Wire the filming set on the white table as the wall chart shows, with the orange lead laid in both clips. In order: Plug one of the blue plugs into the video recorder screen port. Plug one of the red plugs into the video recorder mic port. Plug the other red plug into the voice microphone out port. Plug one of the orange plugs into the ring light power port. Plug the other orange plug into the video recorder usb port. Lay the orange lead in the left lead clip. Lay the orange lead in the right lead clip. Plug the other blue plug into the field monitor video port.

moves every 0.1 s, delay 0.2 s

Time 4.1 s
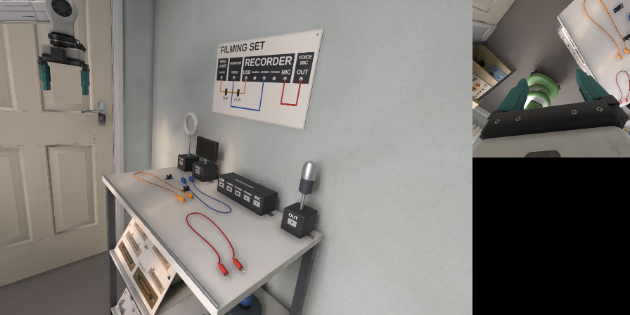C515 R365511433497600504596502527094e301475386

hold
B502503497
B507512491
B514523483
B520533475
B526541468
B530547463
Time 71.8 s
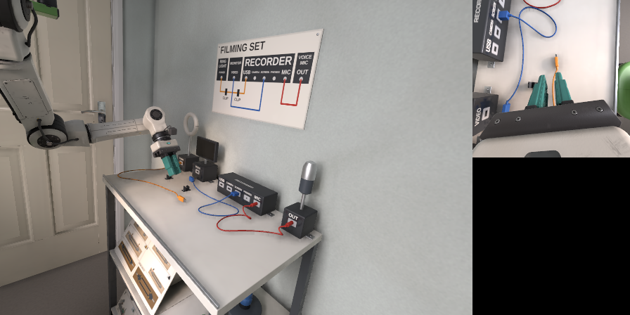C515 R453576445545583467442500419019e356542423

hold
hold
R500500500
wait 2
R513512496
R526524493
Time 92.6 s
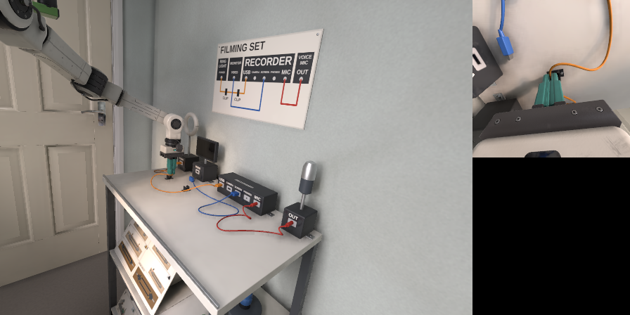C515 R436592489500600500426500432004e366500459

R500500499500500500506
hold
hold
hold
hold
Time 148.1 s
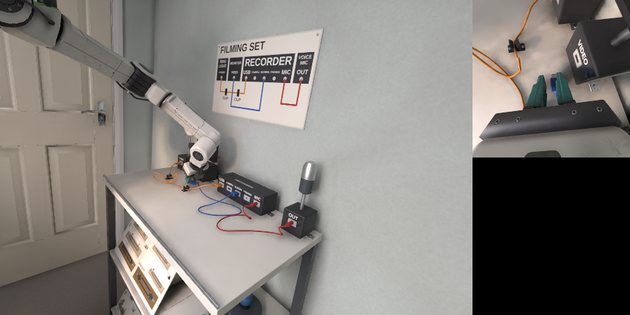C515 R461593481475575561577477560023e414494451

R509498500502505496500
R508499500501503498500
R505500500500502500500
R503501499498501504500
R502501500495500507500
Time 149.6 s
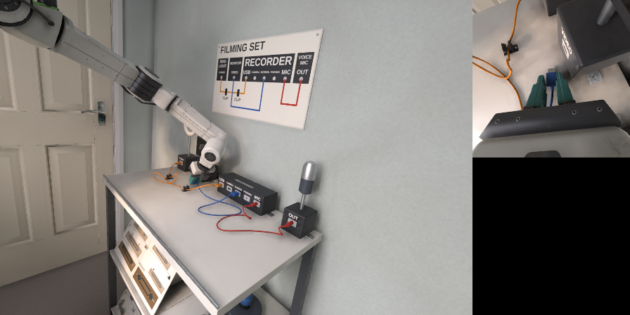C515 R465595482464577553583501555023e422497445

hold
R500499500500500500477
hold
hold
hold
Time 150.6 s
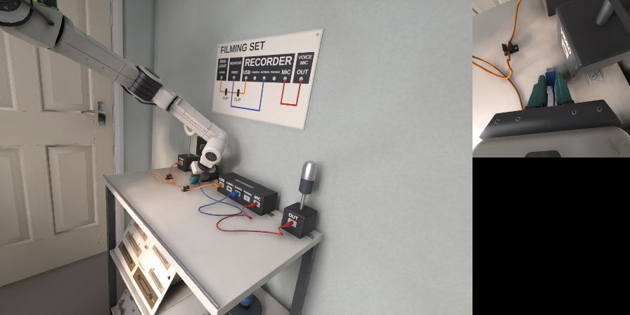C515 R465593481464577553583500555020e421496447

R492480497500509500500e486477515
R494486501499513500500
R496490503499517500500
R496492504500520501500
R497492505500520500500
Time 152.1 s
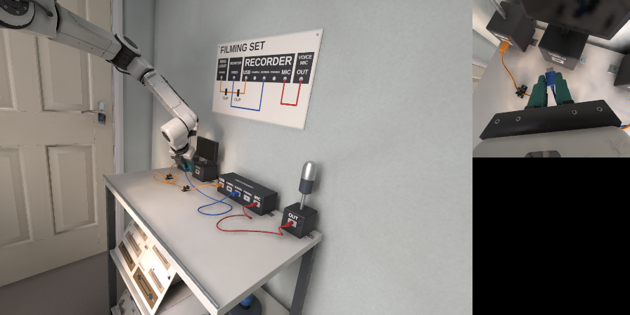C515 R458580484522577561594500466020e395471463

R498505503500520500500
R498506502499520500500
R498505503499519500500
R499505504500517500500
R504506507500512500500e494503501
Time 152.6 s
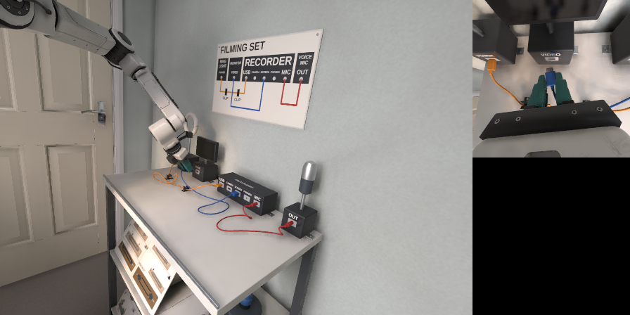C515 R457583486541577549576500435020e388468464

R508506509500506500500e497510500
R508504507e497510500
R504502504500501500500e497508500
R502501502
hold
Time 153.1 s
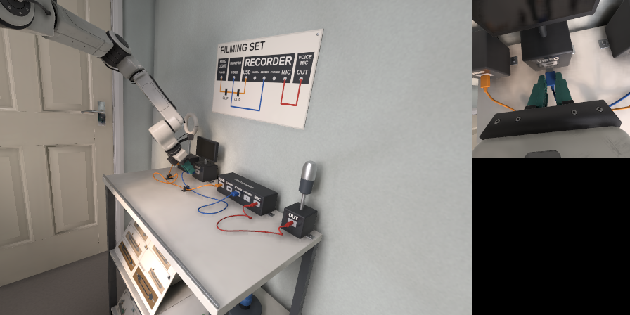C515 R460586489547577543568500427020e386471465

hold
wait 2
R503499501
R507499504e500503500
R508499506e499505500
R507499507500500499500e502506499
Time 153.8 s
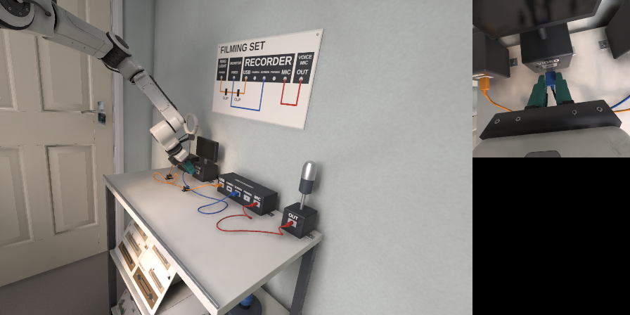C515 R461586490547577543568500427020e386472465

R509499508e503504499
R510499509e504506499
R509499508e500505500
hold
hold
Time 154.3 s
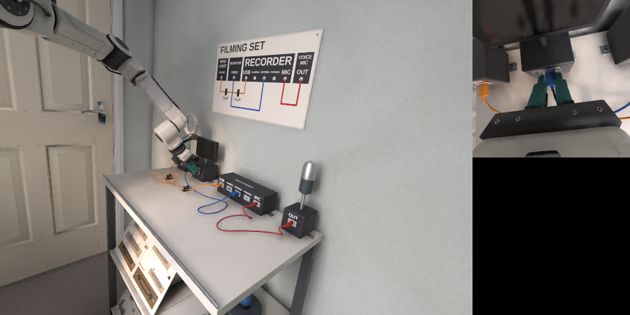C515 R463586492546578542568500427020e387473464

hold
hold
R504499503
R501499501502500499513
R501499500
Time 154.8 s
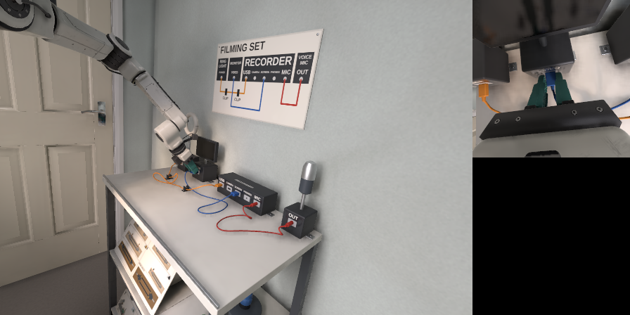C515 R463586492546578542568500427020e386473464

hold
hold
hold
hold
hold
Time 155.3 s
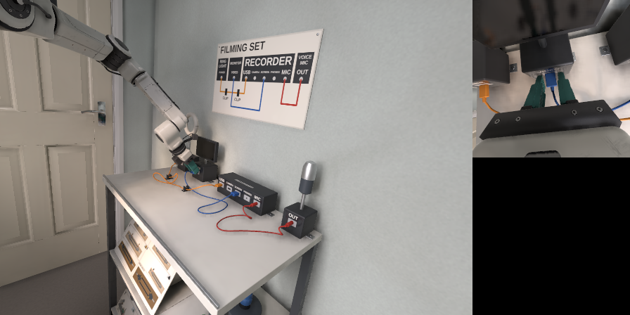C515 R464586492547577543568500426033e386474465

hold
hold
Re487510500
Re477518500
R499500500e473523499
Re474526497
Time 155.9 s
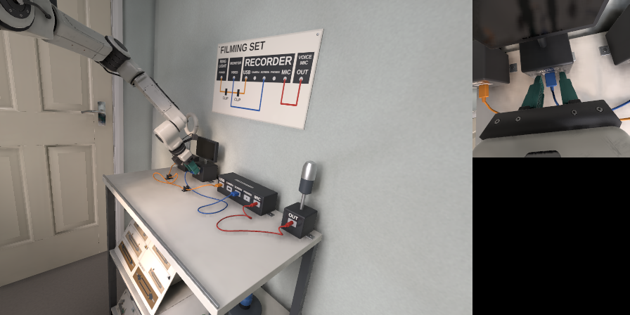C515 R463586492547577544568500427033e381478465

Re474527495
Re476528493
R499497499e476527492
R496483496e474514494
R491471491
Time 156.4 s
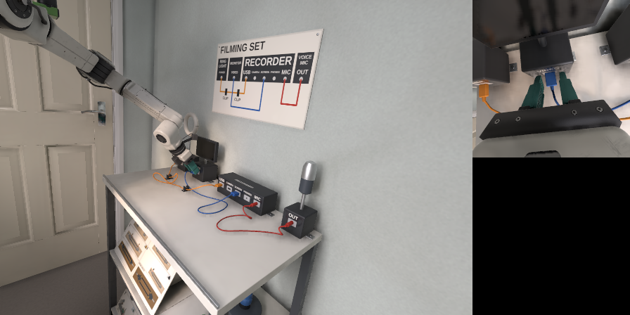C515 R463586492547577543568500427033e368492462

R484471482
R478479472499500500500
R472485464
R469489459499500501500
R467491457e466502490
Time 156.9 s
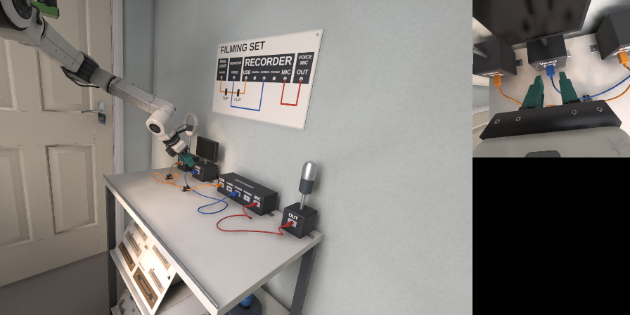C515 R455574483547577543568500427033e353488461

R467492458499500501500e467504488
R469492461499500501500e470503488
R474493466
R483496476
R491498487
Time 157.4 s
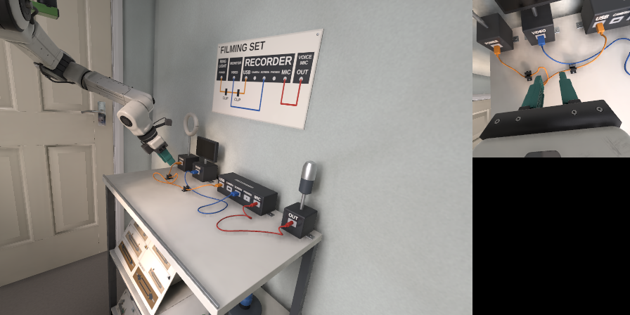C515 R439569461546578542568500427033e336489455

R496499495
hold
hold
hold
hold
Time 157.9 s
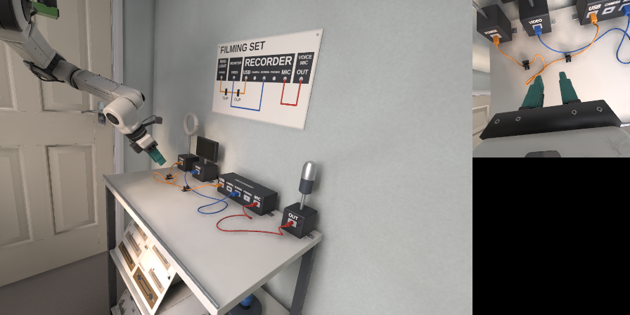C515 R435568457546578542568500427033e334489454

hold
hold
hold
hold
hold
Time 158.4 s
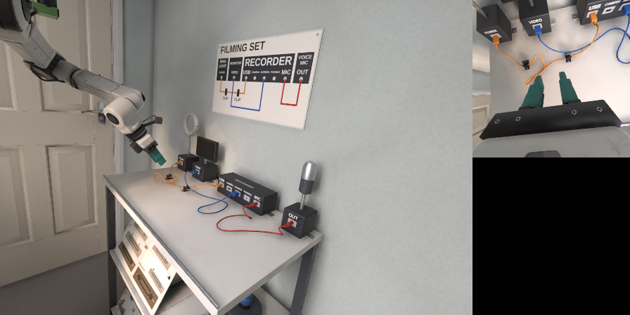C515 R435568457546578542568500427033e334489454

hold
hold
hold
hold
hold
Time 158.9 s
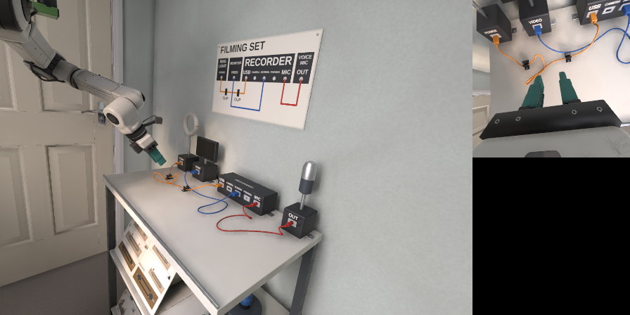C515 R435568457546578542568500427033e334489454

done
